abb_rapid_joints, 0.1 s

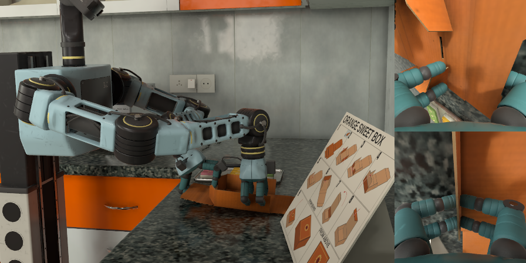R joints 73 17 -74 68 69 -92 -41, 564 -81 874, 4 0 -100, 1 100 0, 0, tips 19 -7 106, 19 5 106, -19 5 107, -19 -7 107. L joints 65 27 -89 124 32 -97 93, 426 32 878, 56 0 -83, -83 -1 -56, 36, tips 19 26 111, 19 -26 111, -19 -27 111, -19 26 111. Torso joints 672. Base. Camera 723 -1338 1283, -23 96 -16, 97 23 -2
T_ROB_R: MoveAbsJ [72.9,16.8,-74.4,67.9,69.0,-91.7,-41.4], vmax, fine, tool0;
T_ROB_R: g_MoveTo 0.0;
T_ROB_R: Set_thumb [18.6,-6.6,106.0];
T_ROB_R: Set_index [18.6,4.7,106.4];
T_ROB_R: Set_middle [-18.6,4.8,106.7];
T_ROB_R: Set_ring [-18.6,-6.6,106.6];
T_ROB_L: MoveAbsJ [65.3,27.3,-88.8,124.0,31.7,-96.6,93.1], vmax, fine, tool0;
T_ROB_L: g_MoveTo 36.3;
T_ROB_L: Set_thumb [18.6,26.2,110.5];
T_ROB_L: Set_index [18.6,-26.2,110.5];
T_ROB_L: Set_middle [-18.6,-27.0,111.3];
T_ROB_L: Set_ring [-18.6,26.5,110.8];
Set_torso [671.5];
Set_base [0.0,0.0,0.0];

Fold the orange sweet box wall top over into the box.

T_ROB_R: MoveAbsJ [71.4,18.9,-75.3,72.6,66.0,-88.8,-38.7], vmax, fine, tool0;
T_ROB_R: Set_thumb [18.6,3.3,97.6];
T_ROB_R: Set_index [18.6,-11.3,89.9];
T_ROB_R: Set_middle [-18.6,-11.7,89.6];
T_ROB_R: Set_ring [-18.6,9.5,93.1];
T_ROB_L: MoveAbsJ [67.7,27.1,-88.1,123.8,29.4,-97.1,92.2], vmax, fine, tool0;
T_ROB_L: g_MoveTo 36.4;
T_ROB_L: Set_index [18.6,-26.6,110.7];
T_ROB_L: Set_middle [-18.6,-26.4,110.5];
T_ROB_L: Set_ring [-18.6,27.2,110.6];
